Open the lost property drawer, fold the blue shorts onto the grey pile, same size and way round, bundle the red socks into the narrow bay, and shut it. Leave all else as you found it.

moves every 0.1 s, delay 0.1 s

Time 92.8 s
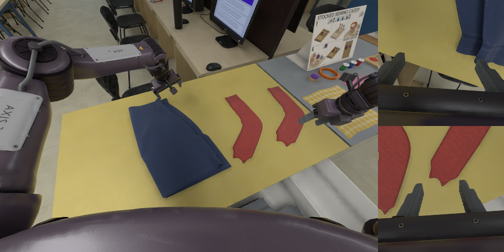C556 R613613330493596526600509495055e631551240 L477632395508592539414526457110e431542308 E500555

hold
B500500504
B499500516
L498500499 B498500532
B497500547
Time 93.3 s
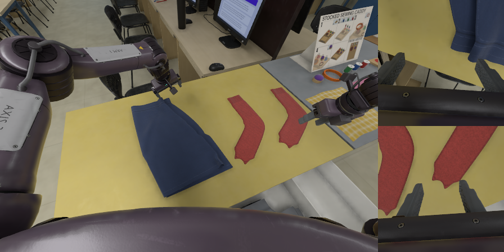C556 R612613330493596526599509495055e630551240 L476632395508592539414526457110e431542308 E500555

B496500559
B495500565
B496500565
B496499562
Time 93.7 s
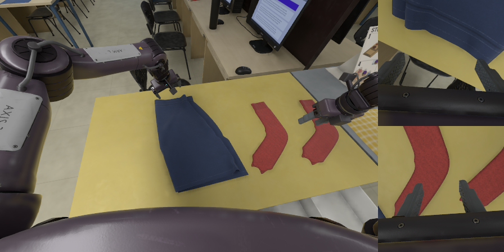C556 R613613330493596526600508495055e631551240 L476633395508592539414526457110e431542308 E500555

B496499554
B497500541
B499500525
B500500510
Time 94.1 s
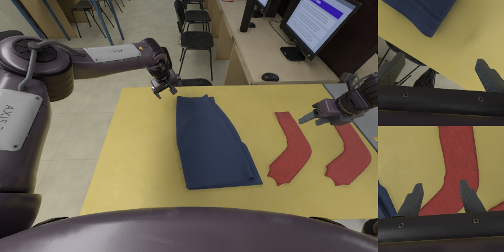C556 R613613330493596526600508495055e632551241 L477632395508592539414526457110e432542308 E500555

hold
hold
hold
hold
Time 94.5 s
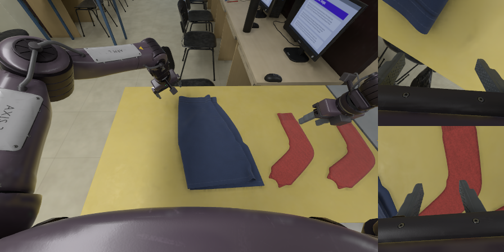C556 R613613330493596526599509495055e631551240 L476633395508592539414526457110e431542308 E500555

hold
hold
hold
R498500499500499500500 L500499498
R493501498500496499500 L501496493499497500500
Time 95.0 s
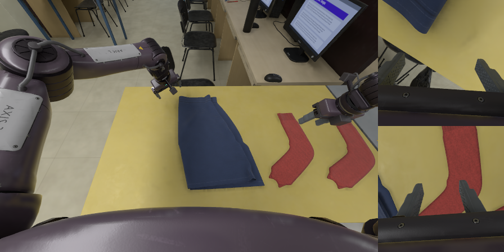C556 R613613330493596526600509495055e631551241 L476633395508592539414526457110e431542308 E500555

R488503498499493498500 L502494488498495499495
R485504498499490498500 L502493484498494499500
R483505499499488498500 L502494483497493499492
R481506499499487498500e499505512 L504494481497492499500
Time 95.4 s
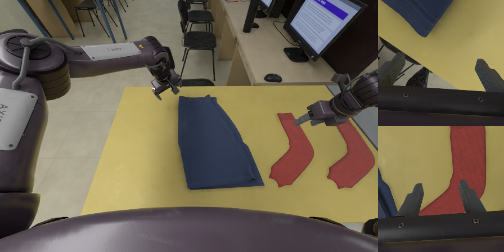C556 R608615330492597524600506507055e631554244 L478630390506593537417526450110e430540308 E500555

R480507499499487498500e499502512 L505495479497491499488
R478506499499486498500e498503514 L506495478496490498500
R477507498499484497500e498502515 L505496477496490498496
R476508498499483497500e496503518 L505496476496490499500
